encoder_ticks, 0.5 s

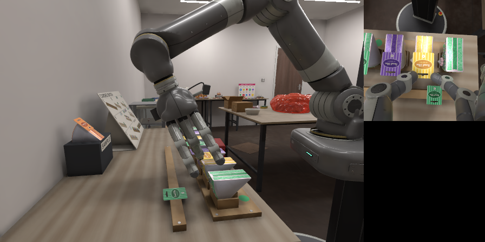R joints -11 33 18 87 -38 102 -109, 503 211 900, -39 -13 -91, -31 95 0, 25, tips 0 -26 176, 30 116 165, 0 23 178, -30 116 164. Torso joints 619. Base. Camera 453 682 1071, 18 -96 -19, -98 -18 -1
1922,2429,2258,3038,1621,3210,803,25,0,-26,176,30,116,165,0,23,178,-30,116,164,619,0,0,2048

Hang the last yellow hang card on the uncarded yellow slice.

1923,2431,2258,3039,1624,3207,803,10,0,-23,175,30,115,165,0,20,177,-30,116,164,619,0,0,2048
